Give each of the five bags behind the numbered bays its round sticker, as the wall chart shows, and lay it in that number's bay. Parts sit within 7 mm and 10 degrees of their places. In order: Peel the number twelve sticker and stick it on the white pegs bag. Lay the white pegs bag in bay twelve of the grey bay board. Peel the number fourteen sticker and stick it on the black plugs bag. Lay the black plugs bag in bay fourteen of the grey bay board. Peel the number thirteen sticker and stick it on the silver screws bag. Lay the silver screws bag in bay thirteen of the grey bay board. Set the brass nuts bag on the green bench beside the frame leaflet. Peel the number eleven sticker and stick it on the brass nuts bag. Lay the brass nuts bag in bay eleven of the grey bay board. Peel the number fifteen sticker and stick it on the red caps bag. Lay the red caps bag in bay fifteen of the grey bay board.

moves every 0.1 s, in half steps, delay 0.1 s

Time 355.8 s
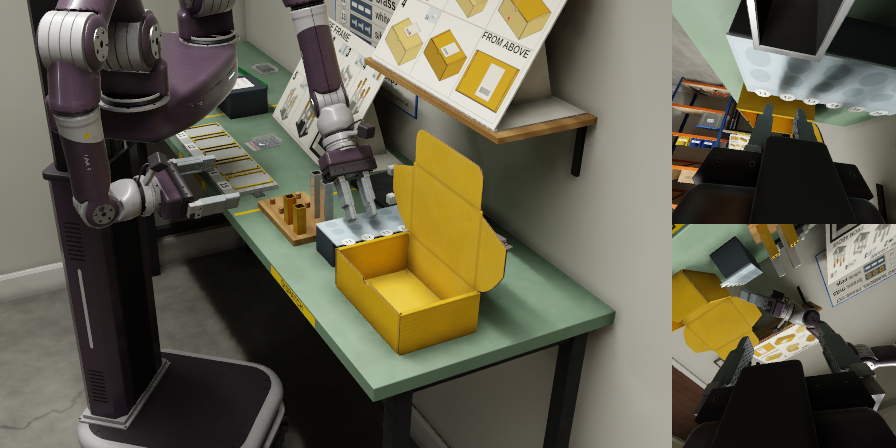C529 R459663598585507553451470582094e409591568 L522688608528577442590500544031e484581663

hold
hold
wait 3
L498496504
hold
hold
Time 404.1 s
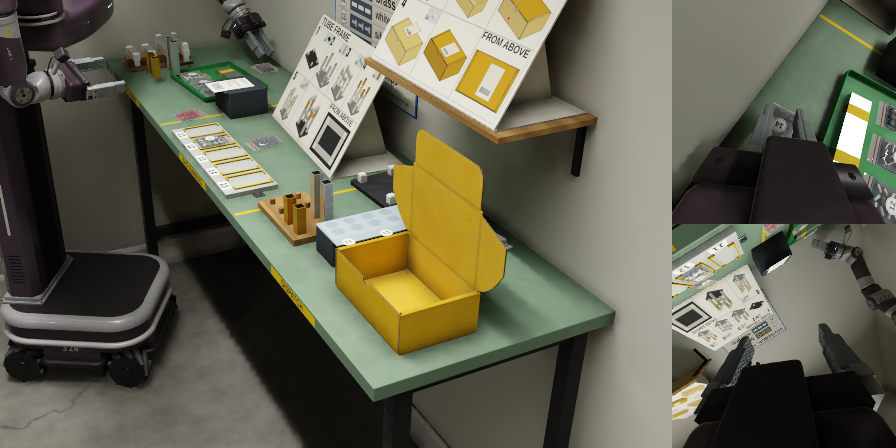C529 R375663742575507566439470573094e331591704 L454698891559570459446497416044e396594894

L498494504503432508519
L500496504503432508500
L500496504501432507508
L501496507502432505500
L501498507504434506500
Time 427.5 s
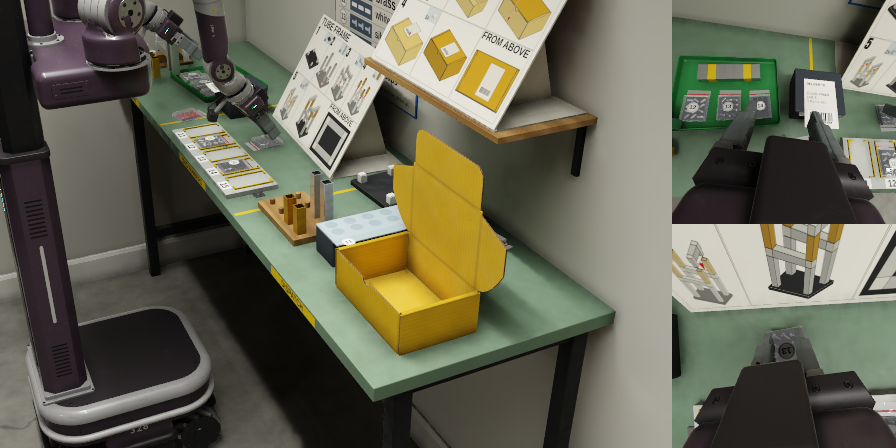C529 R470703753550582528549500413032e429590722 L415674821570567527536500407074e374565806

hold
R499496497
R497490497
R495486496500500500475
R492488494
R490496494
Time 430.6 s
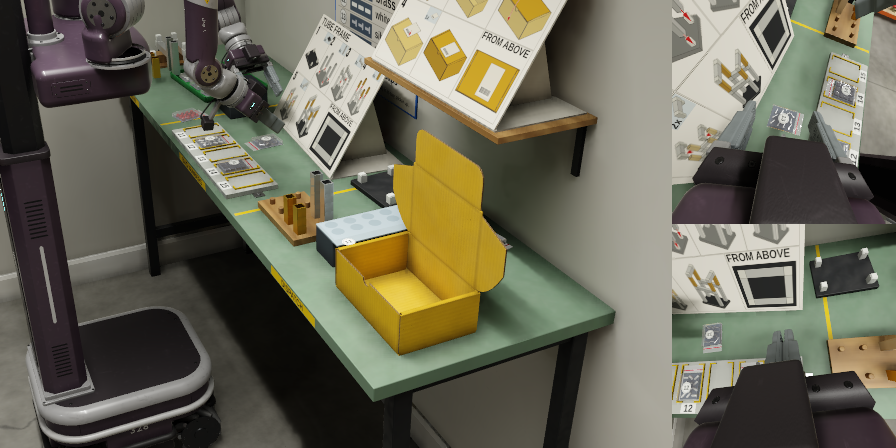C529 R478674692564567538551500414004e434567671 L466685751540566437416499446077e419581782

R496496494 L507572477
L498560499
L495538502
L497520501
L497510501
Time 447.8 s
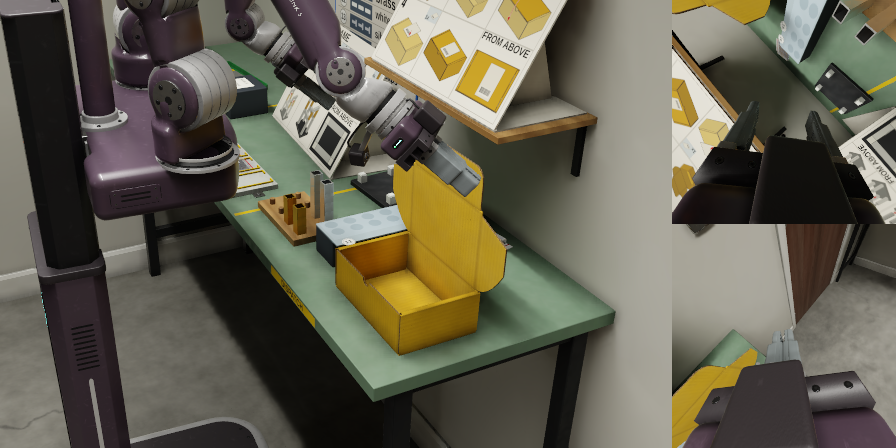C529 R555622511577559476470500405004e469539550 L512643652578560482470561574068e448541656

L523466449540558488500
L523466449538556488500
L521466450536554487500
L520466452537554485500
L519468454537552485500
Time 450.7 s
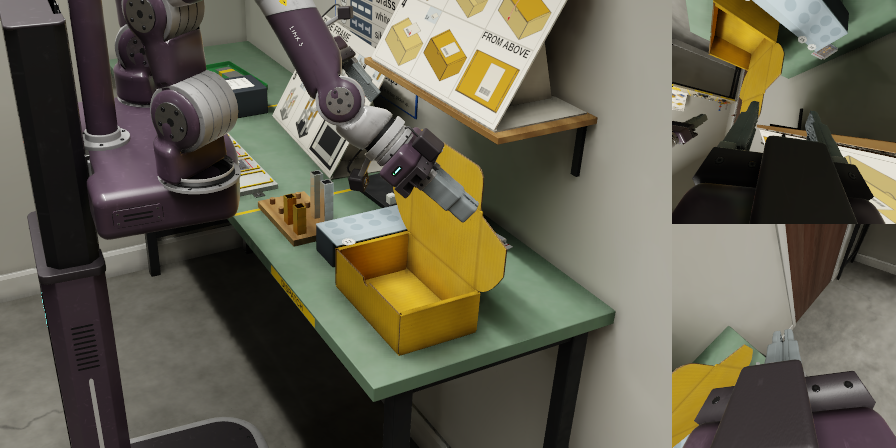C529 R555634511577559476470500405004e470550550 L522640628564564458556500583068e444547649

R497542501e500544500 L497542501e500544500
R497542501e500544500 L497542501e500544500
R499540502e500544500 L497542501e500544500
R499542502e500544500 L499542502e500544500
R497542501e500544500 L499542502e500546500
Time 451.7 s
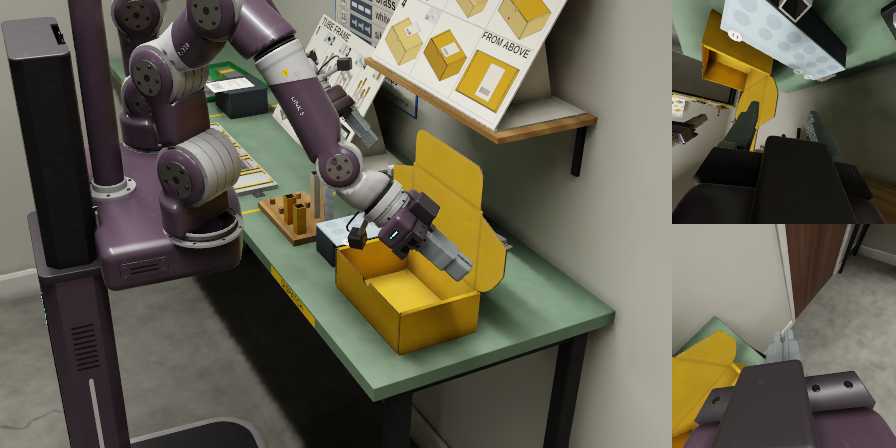C529 R555658511577559476470500405004e470573550 L522663628564564458556500583068e444570649

R497542501e500544500 L497542501e500544500
R498540499e500544500 L497542501e500542500
R498536499e497540501 L498536499e498540499
R497528501e495536502 L498530499e492538499
R499516502e494524504 L499518502e492526499
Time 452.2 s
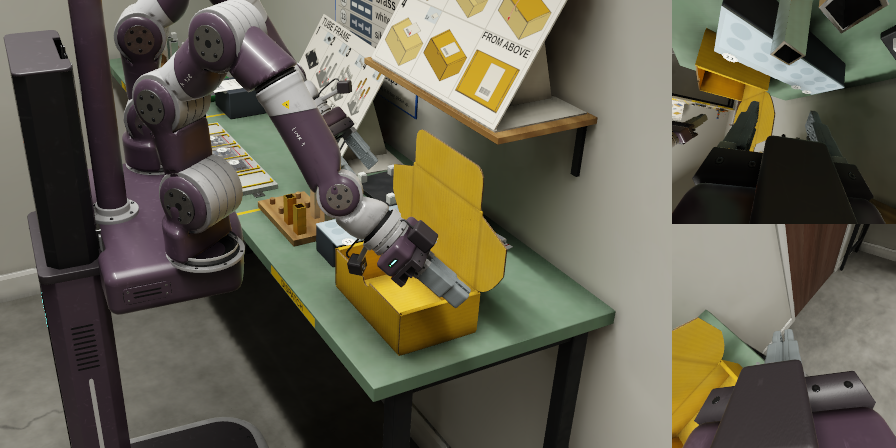C529 R555668511577559476470500405004e469584550 L522674628564564458556500583068e443581649

R499506502
hold
hold
hold
L500500500
L514506504496502498500
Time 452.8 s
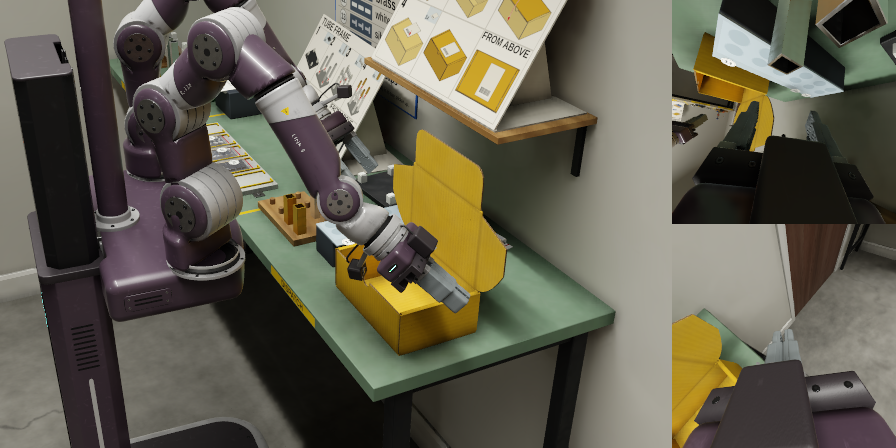C529 R555669511577559476470500405004e469586550 L522675628564564458556500583068e443582649

L531514509495504496500
L550522515492506492500
L567526515490506487500
L585526514485508483500
L600522509481510479500
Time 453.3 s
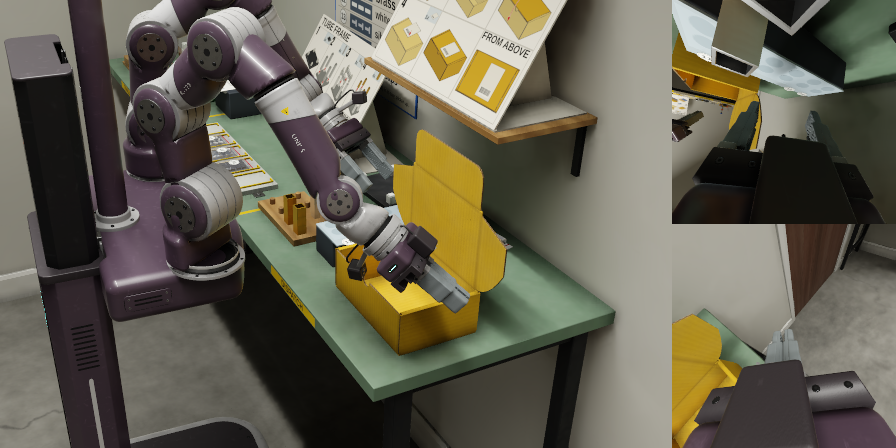C529 R555669511577559476470500405004e469586550 L535680631566557451560501580068e459592654

L607512499476510475500
R498498499 L611502488472510473500
L612490480470510472500
L610484476472510473500
L601482475476514475500
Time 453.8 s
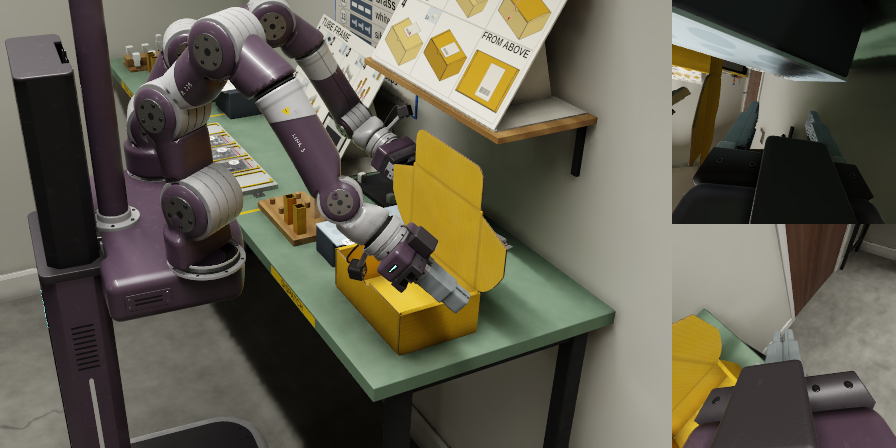C529 R555669511577559476470500405004e469586550 L564681628568529433568506573068e482614658

L591490473481520483500
L574518474496526500500
L557550478513526516500
R497498501 L535568493529518525500
L520570510540510528500
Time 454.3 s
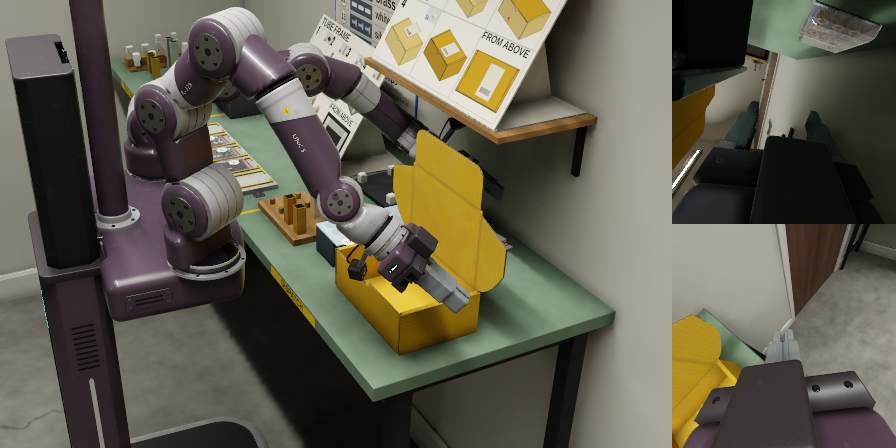C529 R555669511577559476470500405004e469586550 L584688622553527419582509557068e495637659

L508556518542506520500
L503542519536504508500
L500528515525504502500
L498514510516504498500
L498506506
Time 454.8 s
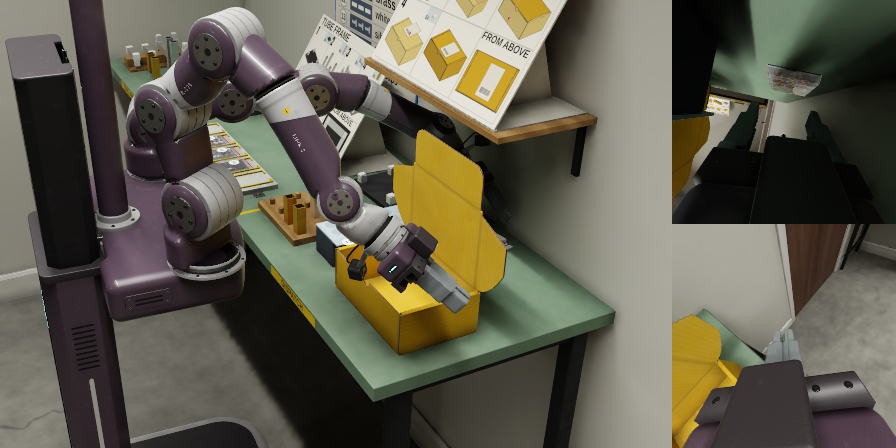C529 R555669511577559476470500405004e469586550 L586700626544556429584502554068e497642657

L497500501503500499500
L497498501
hold
hold
L491500505
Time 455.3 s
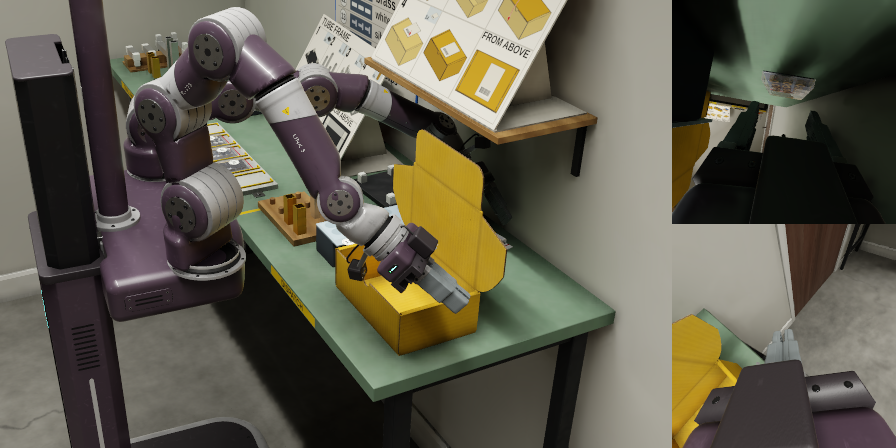C529 R555669511577559476470500405004e469586550 L586701626544557430585500553068e497641657

L488502508502500501500
L491512507
L495522502
L497524501
L498516499
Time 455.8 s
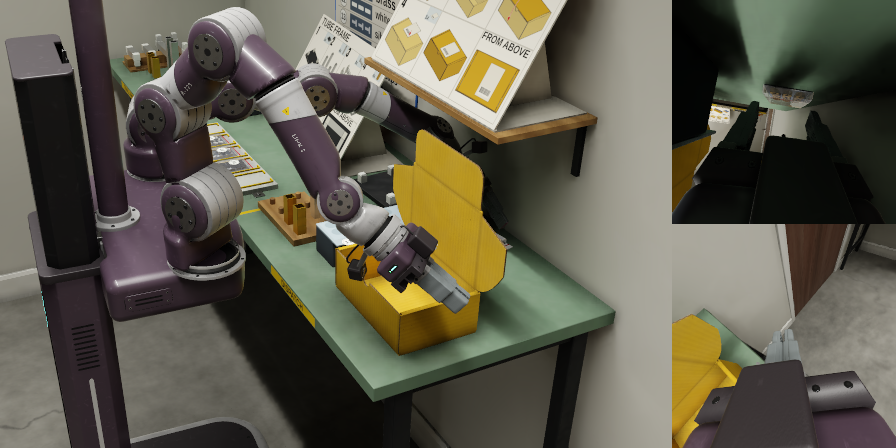C529 R555669511577559476470500405004e469586550 L584705627543558431585500553068e497643658

L497508501
L497504501
hold
hold
L497498501498498499482
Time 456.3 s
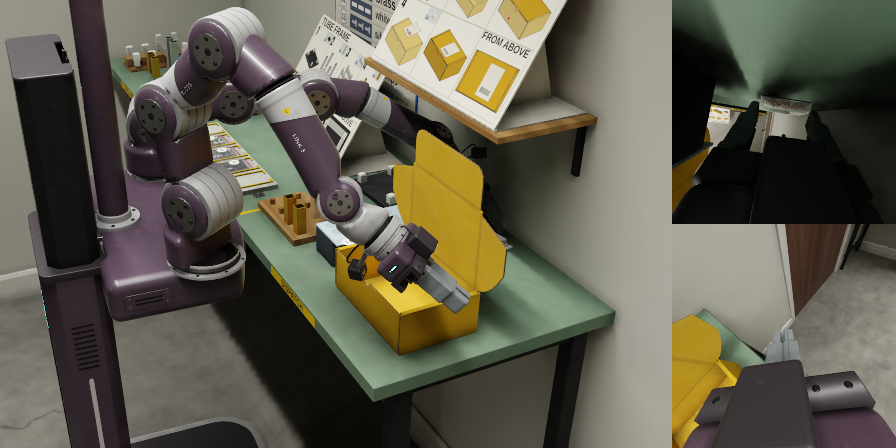C529 R555669511577559476470500405004e469586550 L584707627543558431585500553068e497644658

hold
L497498501500500500500
hold
hold
L498498499500500500495
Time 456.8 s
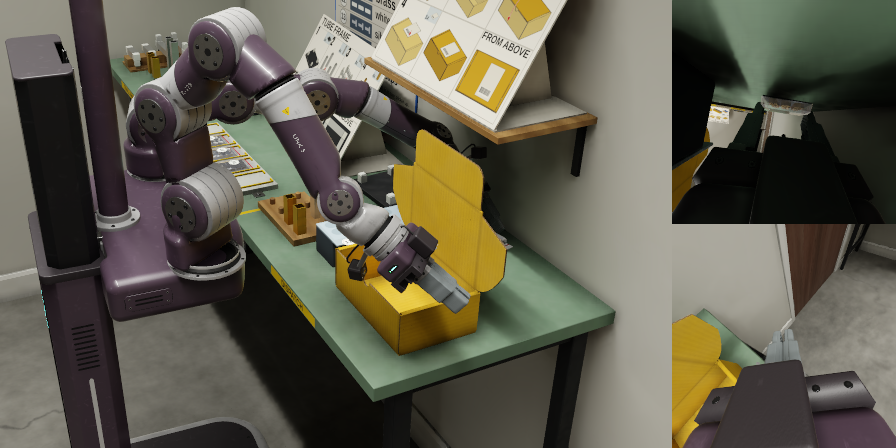C529 R555669511577559476470500405004e469586550 L584707627544558431584500554054e497644658

hold
L497498501
hold
L497496501
L497490501
L497484501498500499500
L496476500489496500500
L493470501480494500500
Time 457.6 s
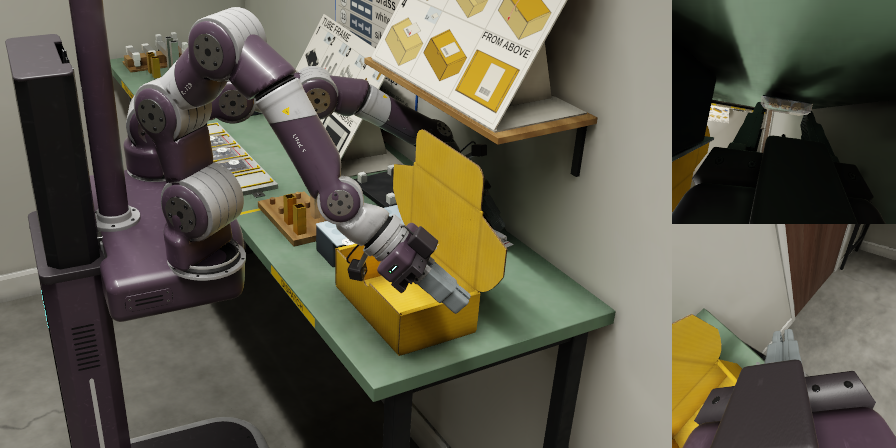C529 R555669511577559476470500405004e469586550 L584704627544556430584502555054e496642658

L485456509469492496500
L479442519461490490500
L473432534460486481500
L467428547466484477500
L455434555475480483500
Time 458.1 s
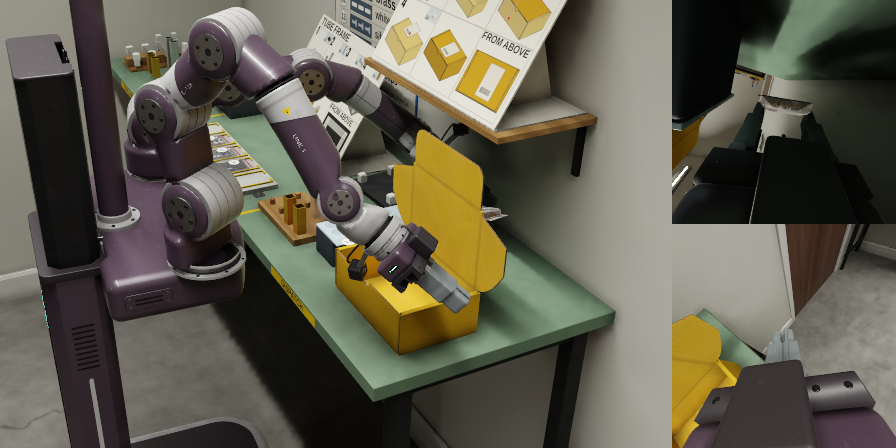C529 R555669511577559476470500405004e469586550 L579689633558527423578510562054e491633665

L440442560482476490500
L424456557490476498500
L412466554496478505500
L407478552500478511500
L406486549503480514500
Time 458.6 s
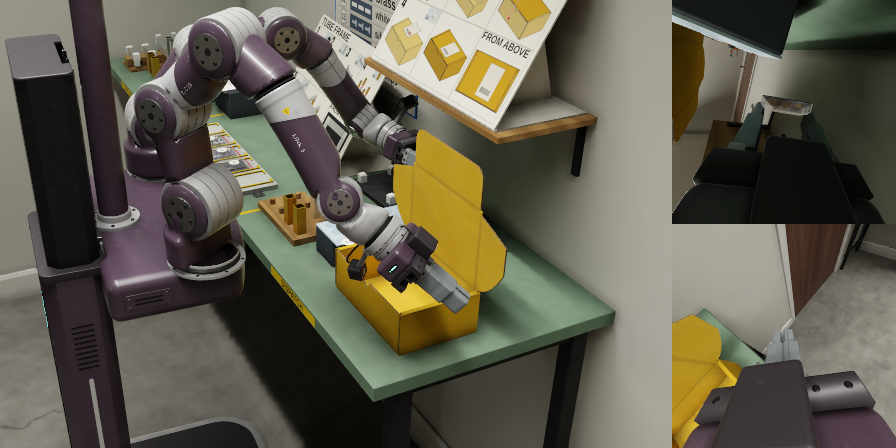C529 R555669511577559476470500405004e469586550 L560679649574520436562515577054e476613670

L404490549503482514500
L402490552503482514500
L401492556505482513500
L399494560505480513500
L396496567506478511500
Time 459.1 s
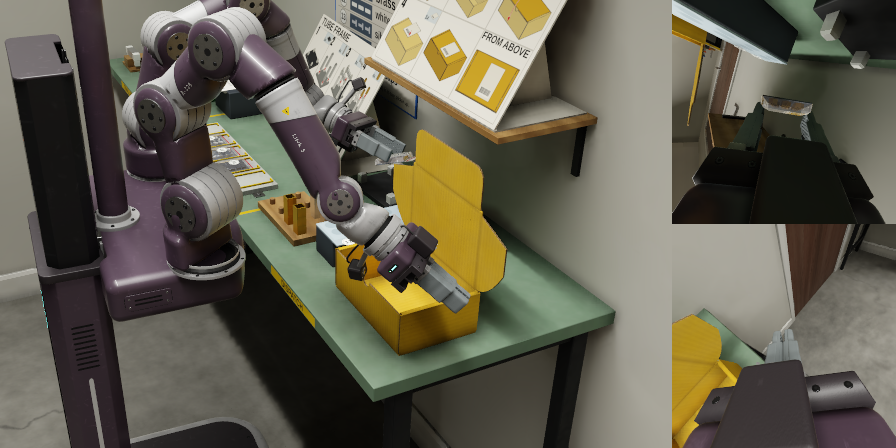C529 R555669511577559476470500405004e469586550 L534676664582531452544519588054e458598673

L394500571506476511500
L395504575508472512500
L398508579508472512500
L408512579507472509500
L417516578507474509500
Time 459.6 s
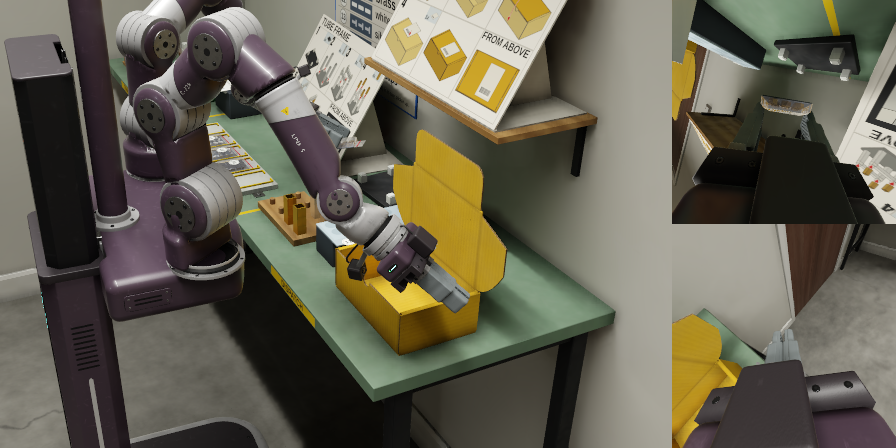C529 R555669511577559476470500405004e469586550 L508677684588540476519516597054e439591675

L424520579506474511500
L430522579506474511500
L433524583504474510500
L434526590504474510500
L436530595506476511500
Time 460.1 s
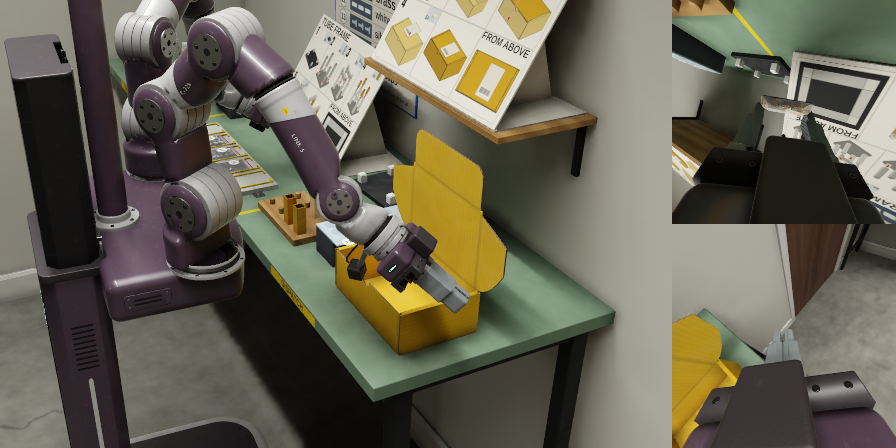C529 R555669511577559476470500405004e469586550 L489683706588548499495512599054e429592680

L437532599507476509500
L438536602507476509500
L442538603506478511500
L443538604506478511500
L445536601507480509500
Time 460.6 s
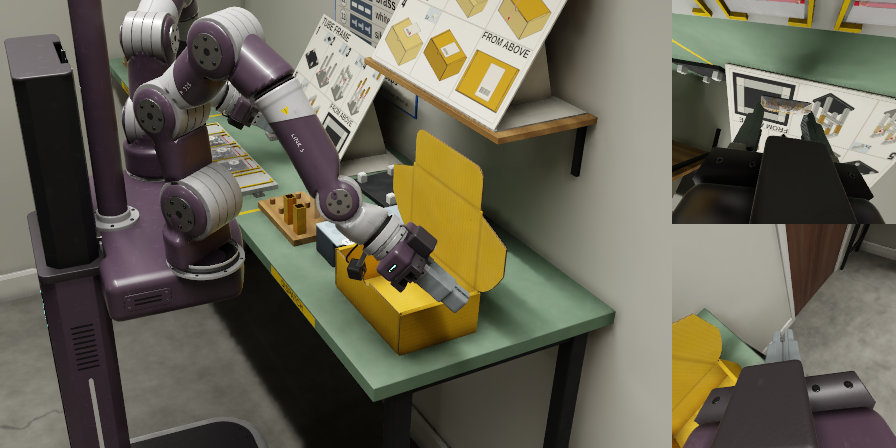C529 R554669512577559476470500405004e469586550 L473693732582554518475506597054e423598691

L450530588508482508500
L459526572506486507500
L472518551505490504500
L482510534503492503500
L491504516
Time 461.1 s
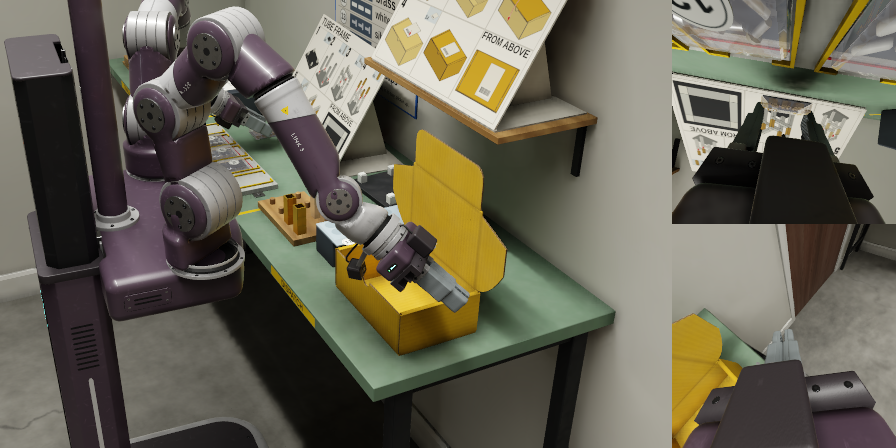C529 R554669512577559476470500405004e469586550 L464699749577557529464501593054e419605699

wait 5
L501498498
hold
hold
hold
L501512498
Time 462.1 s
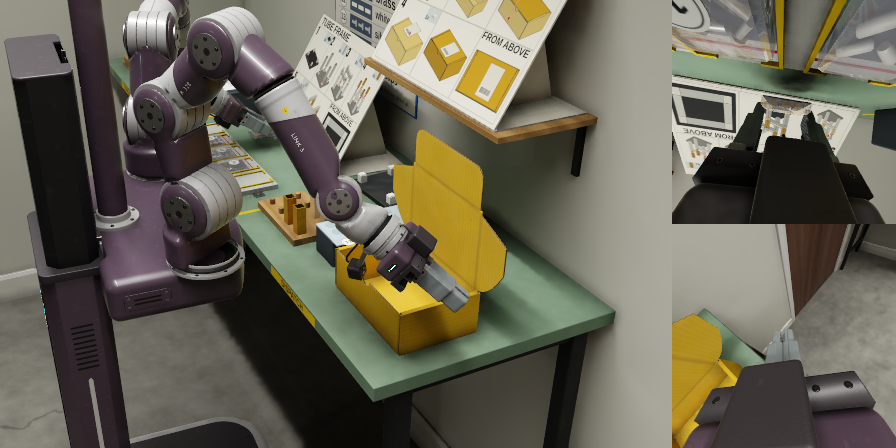C529 R554669512577559476470500405004e469586550 L464699749576557530463500593054e419605699

L502526496
L502528496
L498524499
L498518499
L499514497
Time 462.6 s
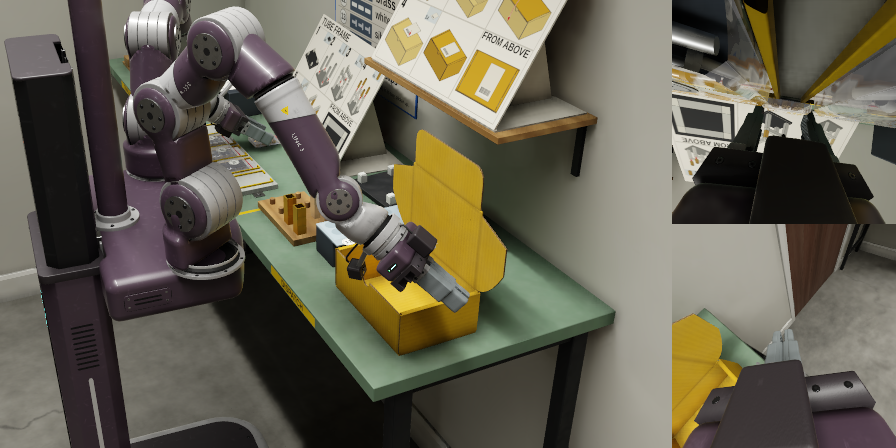C529 R554669512577559476470500405004e469586550 L464706749576557530463500593054e419610702

L501508498
L500504500500500500515
hold
hold
hold
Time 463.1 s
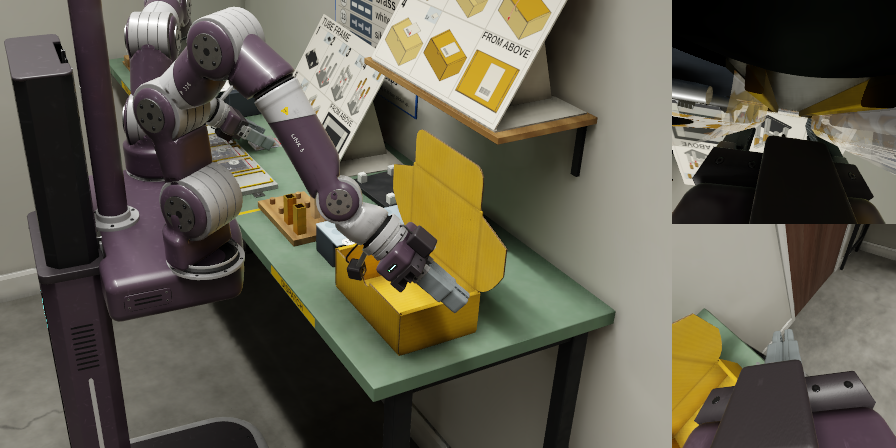C529 R554669512577559476470500405004e469586550 L464707749576557530463500593069e420611703

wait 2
L501488498
L501478498
L505464489502502501500
L512454477501506503500
L527454451498514504500
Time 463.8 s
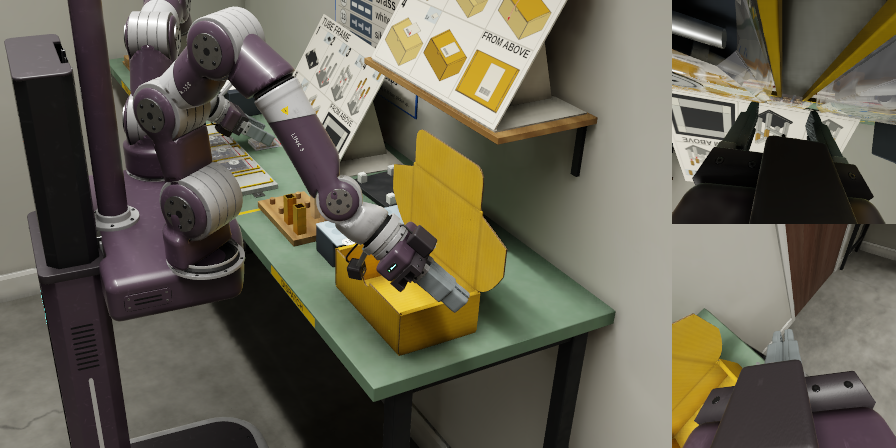C529 R554669512577559476470500405004e469586550 L465702748576557530464499593069e420605698

L542462425496522505491
L552470407496526505500
L556474398495530507491
L557478396495530507500
L557480396495530507491
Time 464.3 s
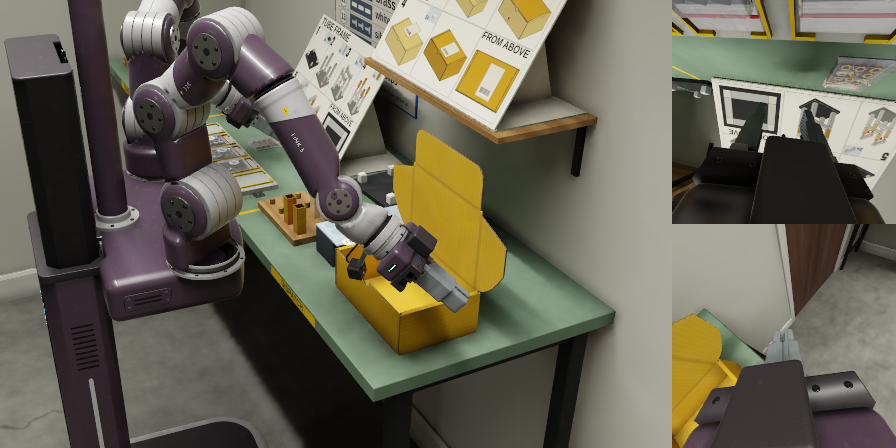C529 R554669512577559475470500405004e469586550 L477693726577562512484501599051e427595686

L557480396496530505500
L557480396496530505491
L559482395495532507500
L557484396495530507497
L556484398495530507500
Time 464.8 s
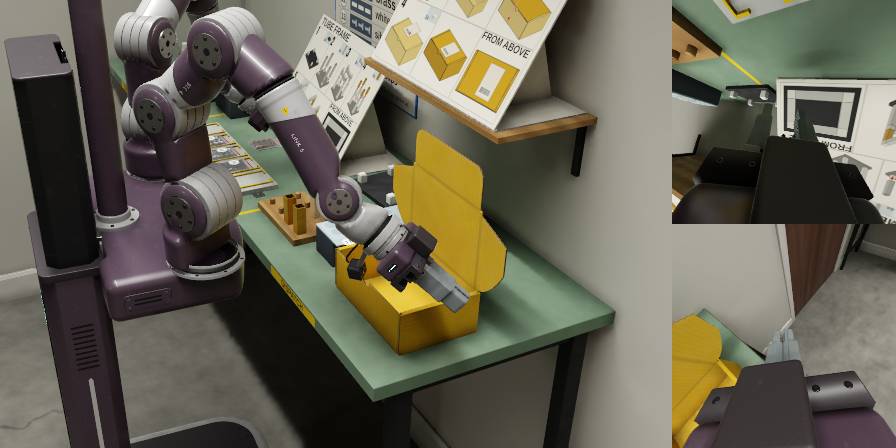C529 R554669511577559475470500405004e469586550 L493688699573567490510504599030e434588673

L555482399496530505500
L551484409496528505500
L541488422496522505500
L530490443497516503500
L520492463497512501500
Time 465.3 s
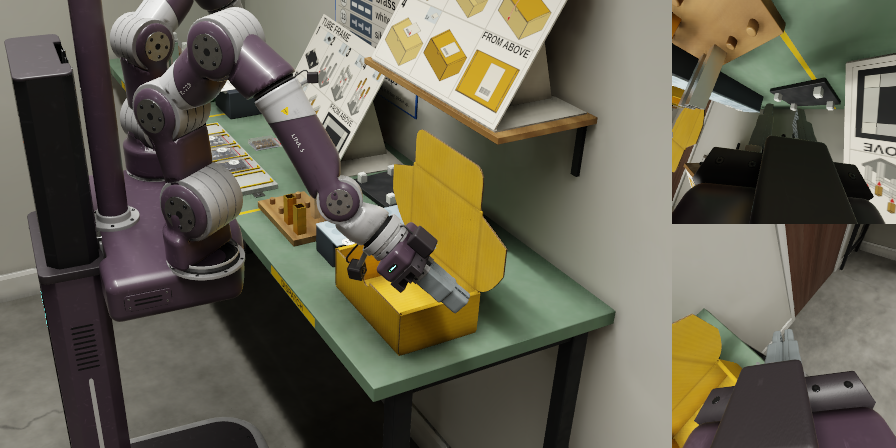C529 R555669511577559476470500405004e469586550 L506685676565571473531508595030e440586665

L510496480
hold
hold
hold
hold
hold
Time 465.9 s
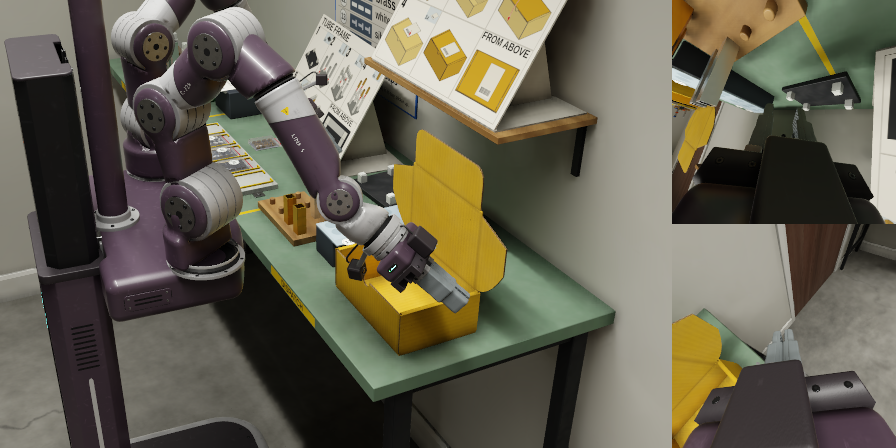C529 R555669511577559476470500405004e469586550 L508684672564571470535508593030e441586665

L499498502
hold
L497498501
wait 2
B500501500
B496507496
B490518488
B483531480
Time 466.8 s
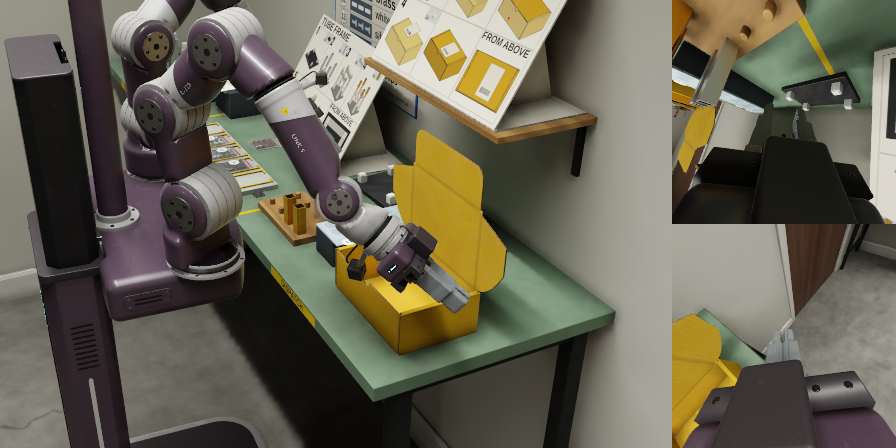C529 R553670511577559475469500405004e465586552 L507684672563571469536508593030e438586667

L491498507 B477541473
B473549469
B471553466
B471553466
B474548469
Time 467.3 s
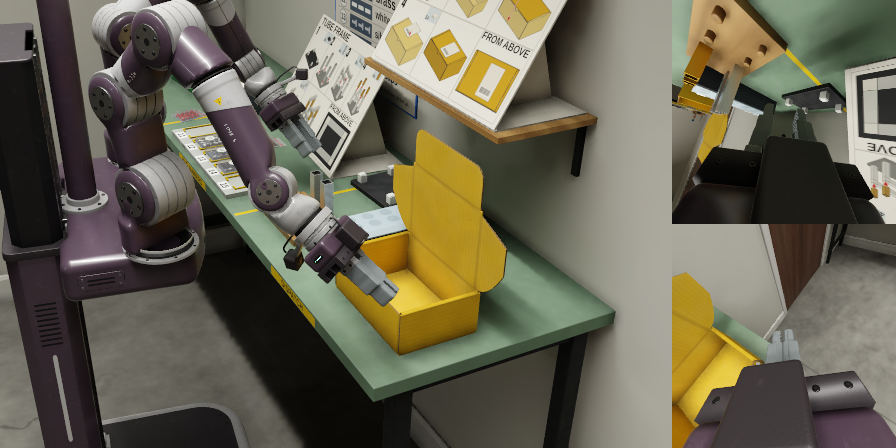C529 R521669516574559467459500409004e438586566 L493684681560571462546508589030e425586684

B478541474
B483531480
B490519487
hold
hold
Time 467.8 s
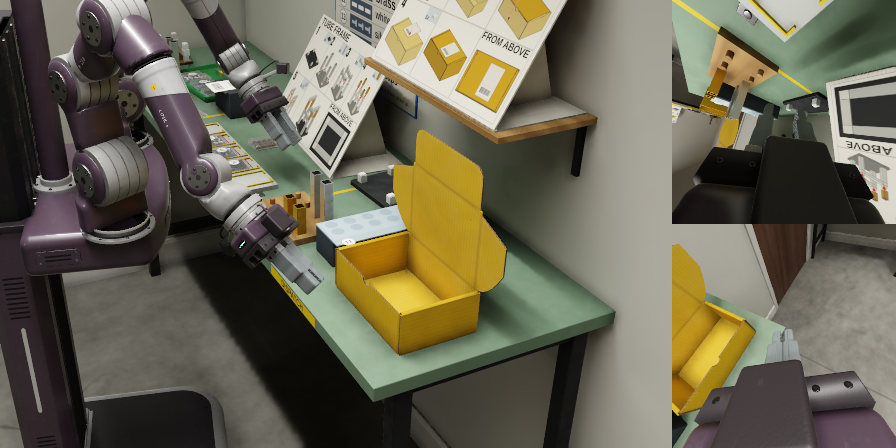C529 R500668522571559461452500412004e424586576 L484684689557570458552509585030e418586694

hold
hold
hold
hold
hold
